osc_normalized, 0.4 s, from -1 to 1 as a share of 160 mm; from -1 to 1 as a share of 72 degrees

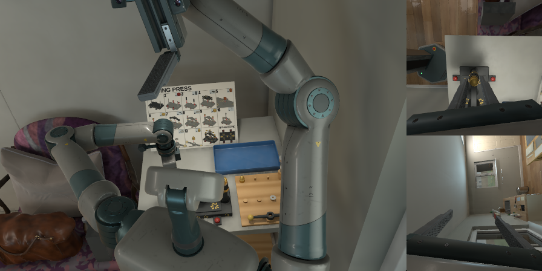R -2 -6 1904, -93 -35 9, 1 -25 -97, 128. L 452 361 1012, 0 0 -100, 75 66 0, 35. Base. Camera -316 -307 2119, 63 41 -66, 49 -87 -7

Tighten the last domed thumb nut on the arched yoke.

[0.000, 0.000, 0.000, 0.000, 0.000, 0.000, -1.00, 0.003, -0.001, 0.003, -0.001, 0.002, 0.665, 0.45, 0.000, 0.000, 0.000]
